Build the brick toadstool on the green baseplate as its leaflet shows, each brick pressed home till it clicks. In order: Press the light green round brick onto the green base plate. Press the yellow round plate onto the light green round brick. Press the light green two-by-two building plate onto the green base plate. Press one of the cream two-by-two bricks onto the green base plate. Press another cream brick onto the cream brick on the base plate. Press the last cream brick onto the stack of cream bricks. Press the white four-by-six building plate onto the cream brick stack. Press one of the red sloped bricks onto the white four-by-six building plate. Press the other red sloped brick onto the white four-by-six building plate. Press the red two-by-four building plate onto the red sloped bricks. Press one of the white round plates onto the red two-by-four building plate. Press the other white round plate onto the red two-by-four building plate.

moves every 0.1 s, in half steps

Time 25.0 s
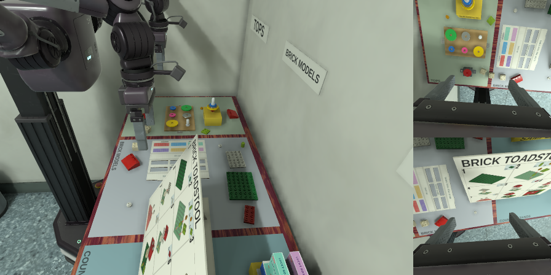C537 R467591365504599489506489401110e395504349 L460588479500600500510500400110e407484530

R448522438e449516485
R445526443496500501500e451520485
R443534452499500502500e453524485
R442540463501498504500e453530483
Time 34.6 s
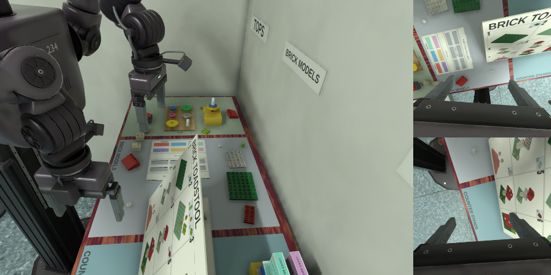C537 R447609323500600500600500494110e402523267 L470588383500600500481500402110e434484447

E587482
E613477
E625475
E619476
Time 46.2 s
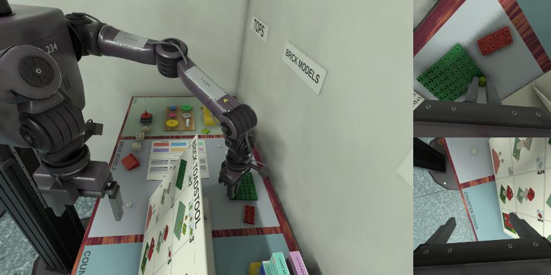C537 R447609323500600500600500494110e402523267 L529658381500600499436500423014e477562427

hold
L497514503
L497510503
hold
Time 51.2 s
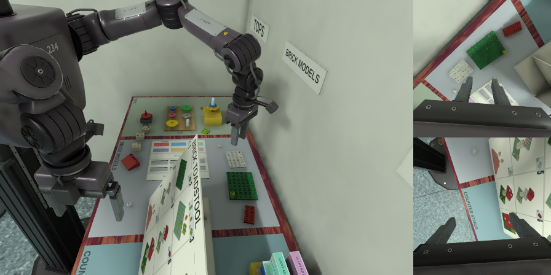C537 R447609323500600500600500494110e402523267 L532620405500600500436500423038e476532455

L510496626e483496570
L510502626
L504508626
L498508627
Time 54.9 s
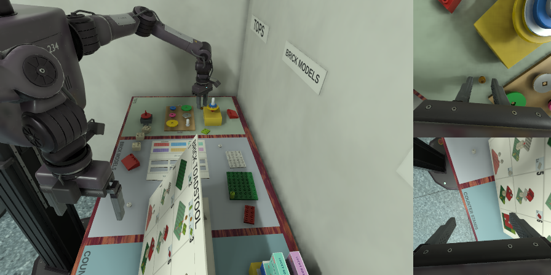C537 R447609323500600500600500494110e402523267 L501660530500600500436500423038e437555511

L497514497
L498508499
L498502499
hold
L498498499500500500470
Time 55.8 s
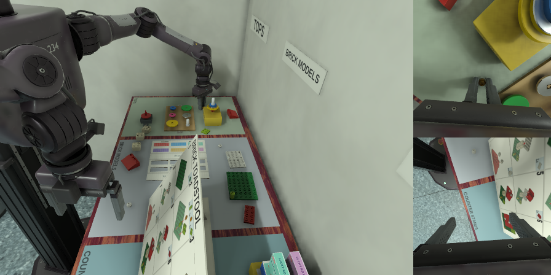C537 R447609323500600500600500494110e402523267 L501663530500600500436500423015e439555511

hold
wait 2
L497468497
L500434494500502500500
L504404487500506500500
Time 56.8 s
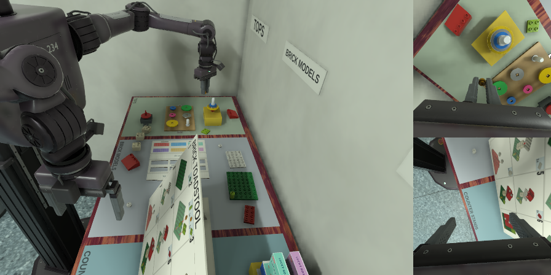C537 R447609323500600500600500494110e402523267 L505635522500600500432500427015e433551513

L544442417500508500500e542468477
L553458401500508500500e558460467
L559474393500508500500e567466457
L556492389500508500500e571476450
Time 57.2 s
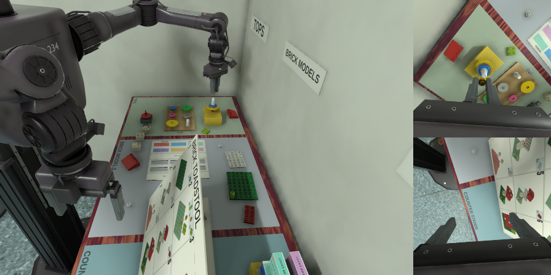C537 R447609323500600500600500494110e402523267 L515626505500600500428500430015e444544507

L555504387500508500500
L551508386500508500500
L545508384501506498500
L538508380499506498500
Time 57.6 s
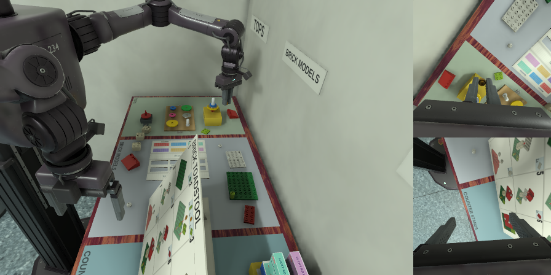C537 R447609323500600500600500494110e402523267 L527627479499600500424500435015e459542494

L530508378498508499500e557498429
L525508376500508500500e553488422
L516508375500508500500e546492422
L508508375498508499500e539498426
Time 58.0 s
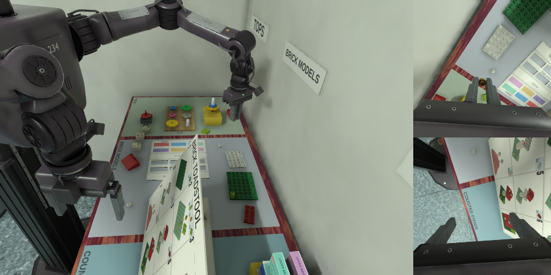C537 R447609323500600500600500494110e402523267 L535629449499600500420500440015e470540479

L502510375499508498500
L494510375500508500500
L487508375500508500500
L485510376500508500500
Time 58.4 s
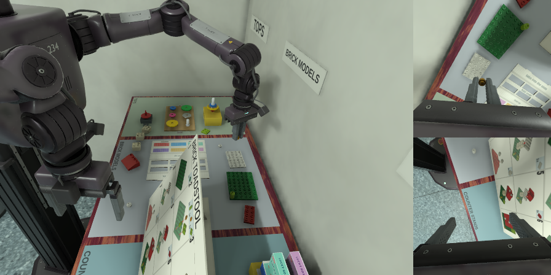C537 R447609323500600500600500494110e402523267 L534632424500600500417500444015e476542462

L482516378500508500500
L482524380498508499500
L483534384499508498500e506522402
L485546397501506498500
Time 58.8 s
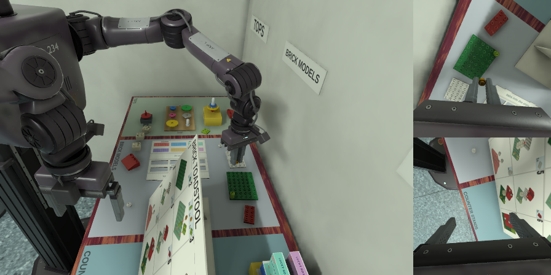C537 R447609323500600500600500494110e402523267 L531638393500600500413500450015e479546443

L486558421500506500500
L490562449498506499500
L496554480
L498538499
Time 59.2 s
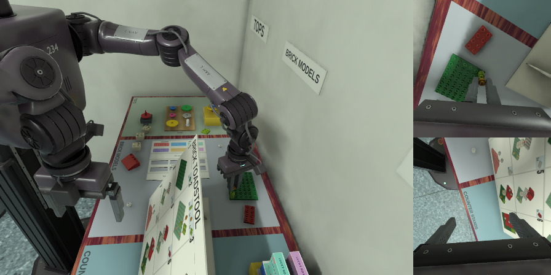C537 R447609323500600500600500494110e402523267 L529651380500600500412500453015e478555429

L497518503
hold
hold
hold
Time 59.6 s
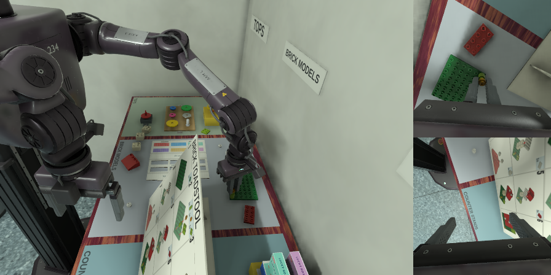C537 R447609323500600500600500494110e402523267 L529653380500600500412500453015e478556429

hold
L498498506
L498498508
L496498507
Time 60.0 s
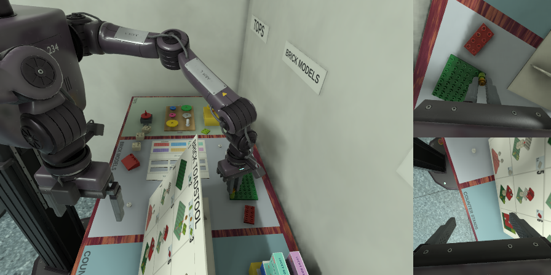C537 R447609323500600500600500494110e402523267 L529653381500600500412500453015e478556429

L496498505
hold
hold
L498500501
L498502501
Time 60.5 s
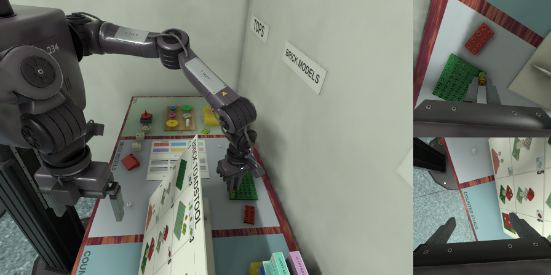C537 R447609323500600500600500494110e402523267 L529653381500600500412500453015e478556429

L498504501
L499506502
L497508503
L497508503
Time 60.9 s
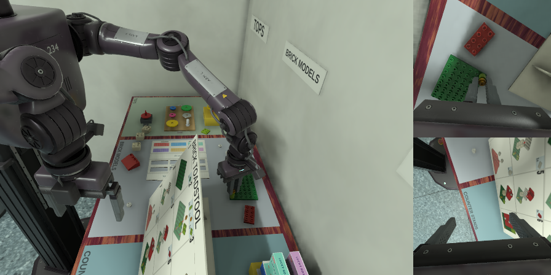C537 R447609323500600500600500494110e402523267 L529655381500600500412500453015e478557429

L497506503
L497504503
hold
hold
hold
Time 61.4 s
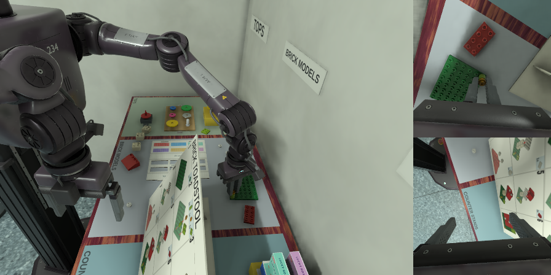C537 R447609323500600500600500494110e402523267 L529656381500600500412500453015e478558428

L495508503
L494514505
hold
hold
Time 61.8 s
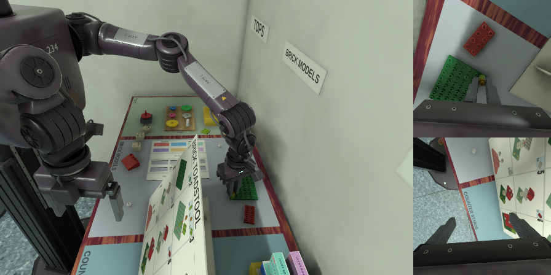C537 R447609323500600500600500494110e402523267 L529656381500600500412500453015e478558428

L497504503
L497502503
L497500503
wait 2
L497500503500500500510
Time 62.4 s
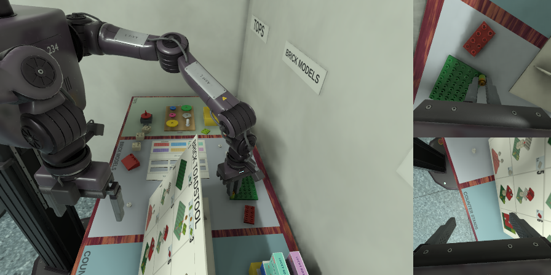C537 R447609323500600500600500494110e402523267 L529656381500600500412500453015e478558428

hold
hold
hold
hold
hold
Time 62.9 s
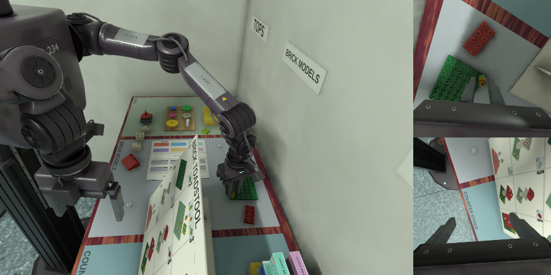C537 R447609323500600500600500494110e402523267 L529657381500600500412500453025e478558428

hold
hold
R498482501500480500460 L497472503
R499464502500458500460 L496444505
R497456503498452499460e488468511 L495416509
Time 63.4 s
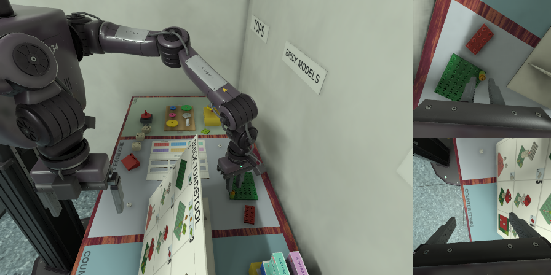C537 R447604323500600500599500514101e401522267 L529649381500600500412500453025e478555430

R497460503498454499500e486462512 L492398514
R497476503500472500460e493478508 L487390523e499424531
R498492501500492500460 L482394532e491412537
R499498502500500500460 L479398544e484414545
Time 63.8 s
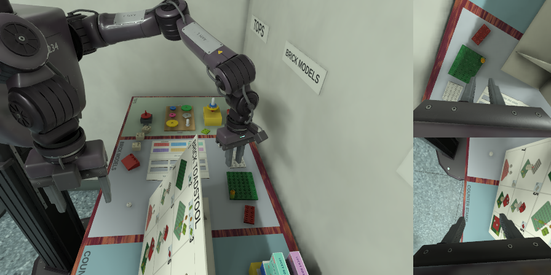C537 R447600323500600500595500531070e398517269 L526625387501600500412500453025e478538439

R499500502500500500460 L474402553e478420552
R497500503500500500460 L469406562e474430559
R497498503 L467412569e466430559
R497498503500500500465 L464418571e459436559
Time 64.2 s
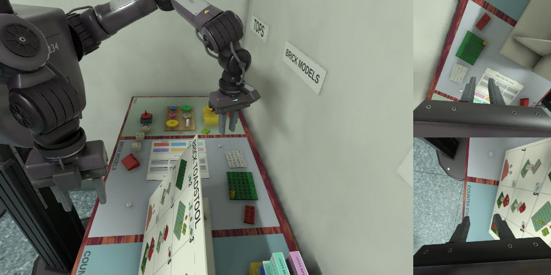C537 R447600323500600500595500531050e398518269 L521607398501600500412500453025e472520454

L464422571e455440553
L468436566e458454548
L473452557
L479480544
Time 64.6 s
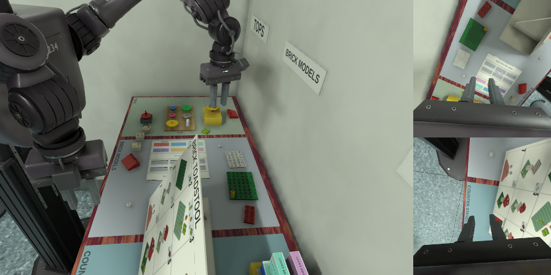C537 R447600323500600500595500531029e398518269 L514593412500600500412500453025e462510466

L485500529
L492506514
hold
L498498499
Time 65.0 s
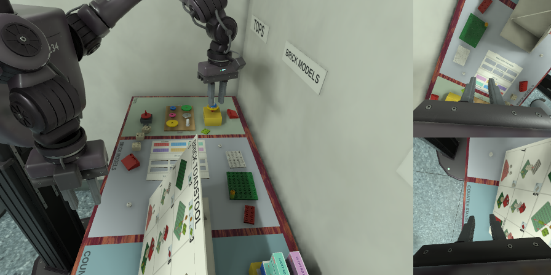C537 R447600323500600500595500531029e398518269 L512593416500600500412500453025e461511470

hold
hold
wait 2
R498498499 L498500499
hold
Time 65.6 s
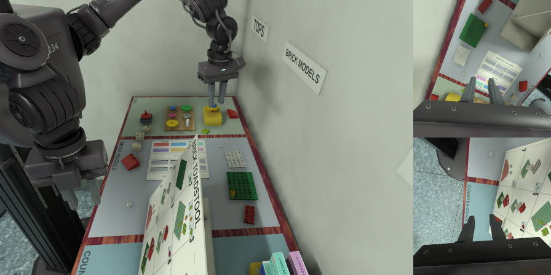C537 R447600323500600500595500531029e398518269 L512593416500600500412500453025e461511470

hold
hold
hold
B500502506
B500505518
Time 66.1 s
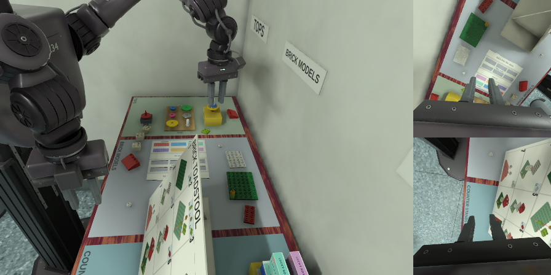C537 R448600323500600500595500532029e399518269 L512593417500600500412500453025e461511470

B499508530
B498511541
B498514552
B498516561
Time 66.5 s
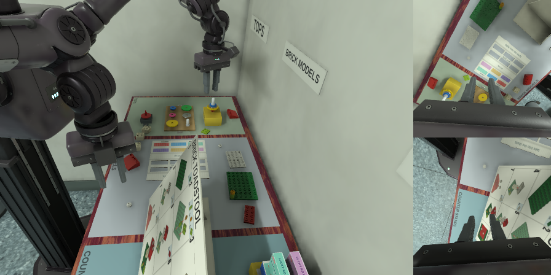C537 R457600340500600500589500545029e414518277 L507593442500600500420500440025e450511485

B497517566
B497518571
B497519574
B497520574
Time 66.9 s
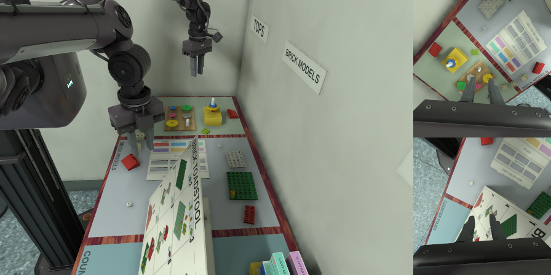C537 R466600368499600500577500564029e438518296 L493593478500600500435500424025e428511507

B497519573
B497518570
B497517564
B498515556
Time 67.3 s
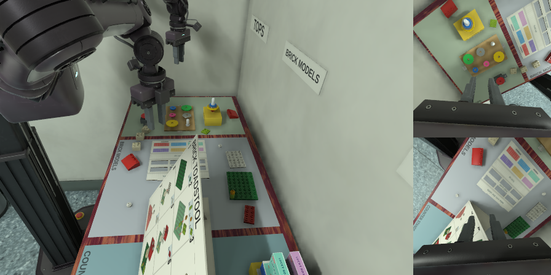C537 R469600395500600500562500579029e457518320 L472593509500600500452500412025e402511524

B498512546
B499509536
B499506525
B500503513
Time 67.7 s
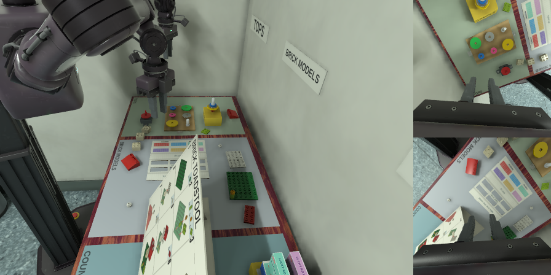C537 R468600408500600500554500584029e465518334 L460593522500600500461500408025e387511530

hold
hold
hold
hold
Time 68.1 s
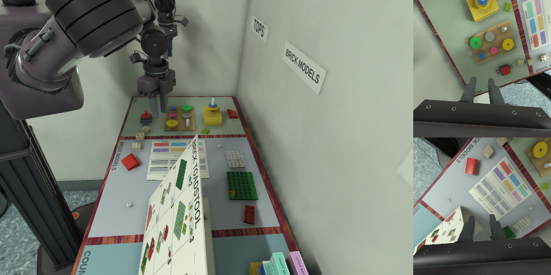C537 R469600408499600500554500584029e465518335 L460593521500600500461500408025e386511530

hold
hold
E489502
E464507
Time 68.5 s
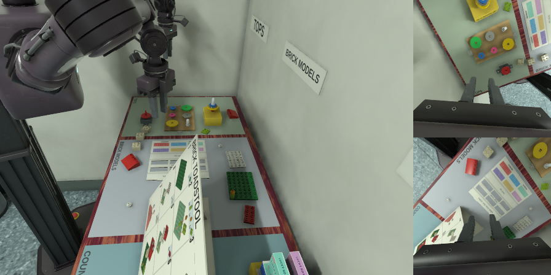C537 R469600408500600500554500584029e465518335 L460593521500600500461500408025e386511530

E431514
E402520
E386524
E388523
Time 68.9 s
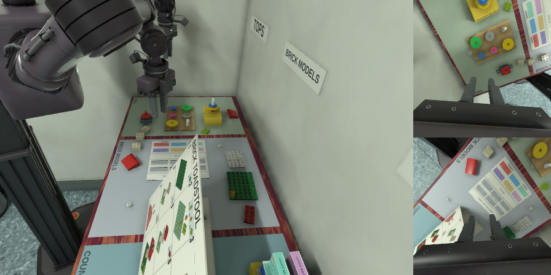C537 R469600408500600500554500584029e465518335 L460593521500600500461500408025e386511530

E409519
E444511
hold
hold
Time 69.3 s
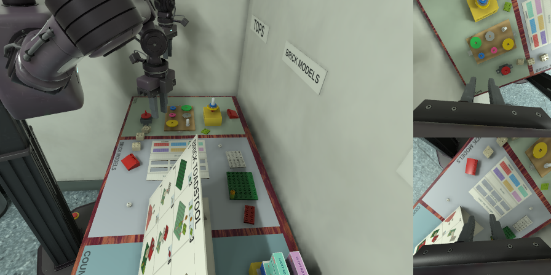C537 R469600408500600500554500584029e465518335 L460593521500600500461500408025e386511530

hold
hold
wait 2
R508510521
R521524543 L498498501
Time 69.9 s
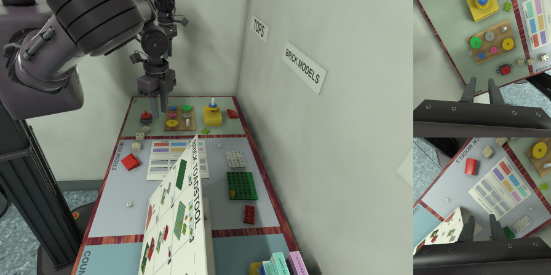C537 R469600409500600500554500584029e467517337 L460593521500600500461500408025e386511530

R533538566
R541548581
R545554588e540500605
R545556588e534508606
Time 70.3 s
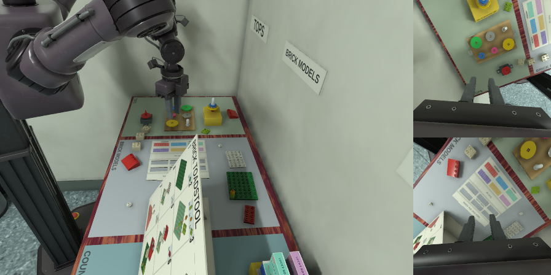C537 R479612427499600499554501584029e475516357 L460593522500600500461500408025e386511530

R543554587e528518604
R543554587
R545554588
R548554587
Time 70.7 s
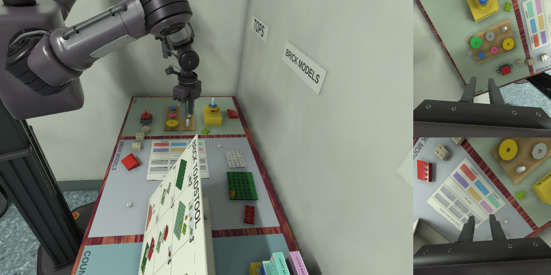C537 R489624446499600499554501584029e481521380 L460593522500600500461500408025e386511530

R548554587
R546556586
R545558584501498496500
R542560579e482572597
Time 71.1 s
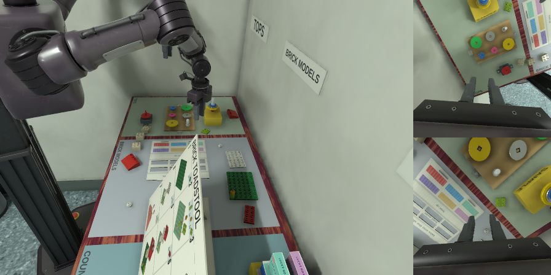C537 R499637466499600499553501585029e480533401 L460593522500600500461500408025e386511530

R533558566e481578580
R525556545e480578561
R515550521
R505538504
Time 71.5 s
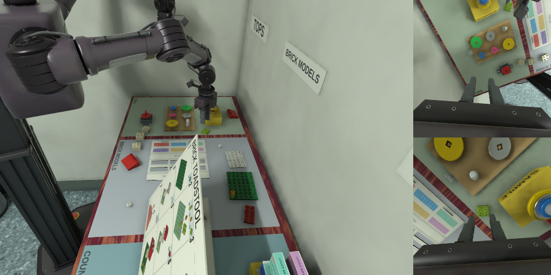C537 R505650477500600499553501585029e476548414 L460593522500600500461500408025e386510531

R501518498
hold
hold
hold
hold
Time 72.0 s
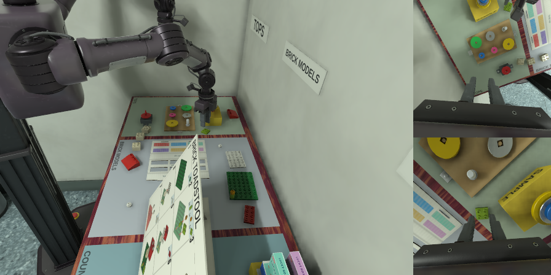C537 R505653477500600500553500585029e476549415 L460593522500600500461500408025e386510531

R499498496
R500498494 L500498494
R500498494
hold
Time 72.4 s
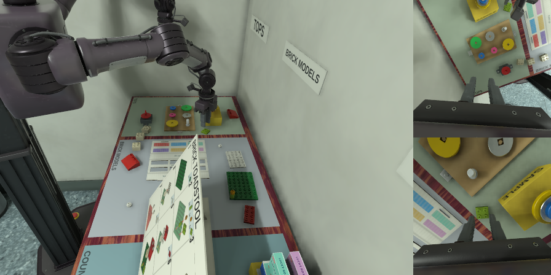C537 R505653476500600500553500585029e477549414 L460593521500600500461500408025e386510530

hold
R501508496
R502518494
R502526494e496536507
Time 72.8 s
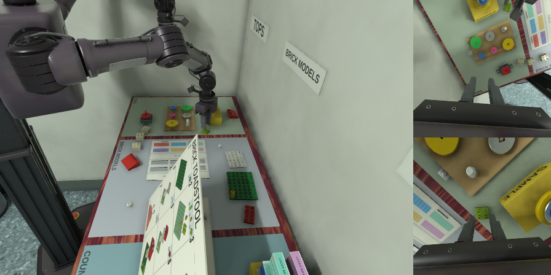C537 R506655476501600500553500585029e476551415 L460593521500600500461500408025e386510530

R499530496
R499526496
R499516498
R497510495
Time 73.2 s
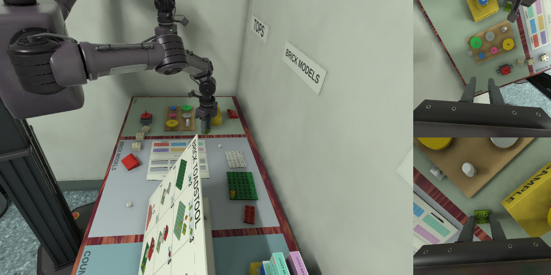C537 R506661476500600500553500585029e476556416 L460593521500600500461500408025e386510530

R497506497
hold
hold
hold
R499498496500500500470
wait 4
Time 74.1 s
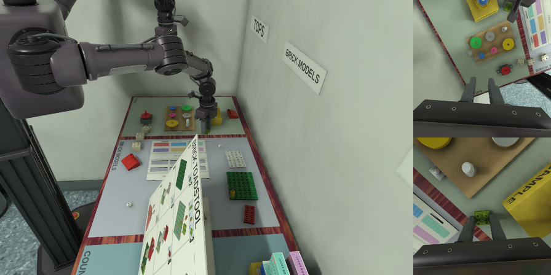C537 R506661476500600500553500585029e476557416 L460593521500600500461500408025e386510530

hold
hold
hold
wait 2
R501474490500504500500 L498498499
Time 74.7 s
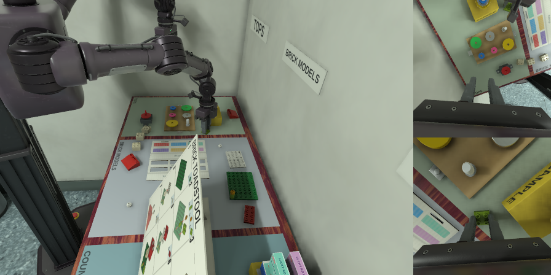C537 R506661476500600500553500585024e476557416 L460593521500600500461500408025e386510530

R507452477500510500500
R523452442500520500500 L498498499
R537466409500526500500
R544478392501530502500
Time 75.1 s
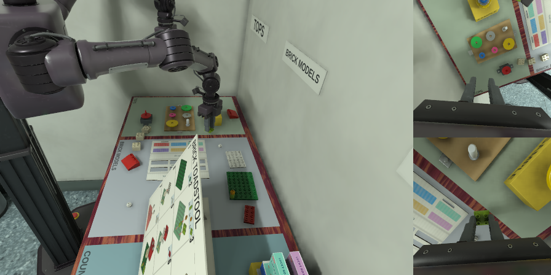C537 R510653468501600499562500579024e482550403 L460593522500600500461500408025e386511531

R545488388501532502500
R546492390500532500500e519490418
R546492390498530499500e511488424
R546492390498530499500e506494427
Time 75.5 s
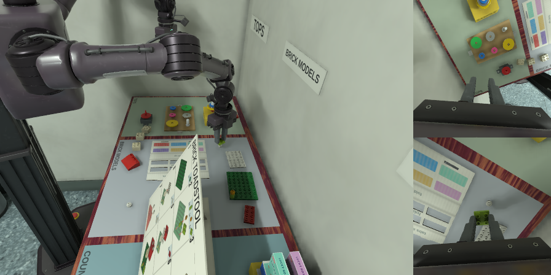C537 R522650440500600500581500559024e487547383 L460593522500600500461500408025e386511530

R546492390500532500500e503500432
R546492392500532500500
R546494390500532500500 L499500498
R546496390500530500500
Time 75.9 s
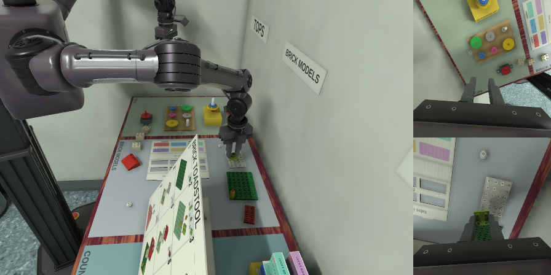C537 R533649416500600500593500538024e487547366 L460593522500600500461500408025e386511530

R546494392500530500500
R543496394498532499500
R543500396498530499500
R536512411500526500500
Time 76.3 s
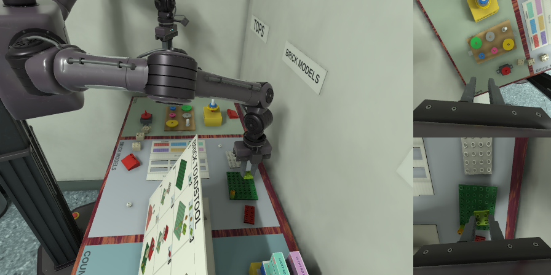C537 R542649395500600500598500517024e485549356 L461593522500600500461500408025e386511530

R528526431500522500500
R515534463498514499500
R503532488499506498500
R498518499
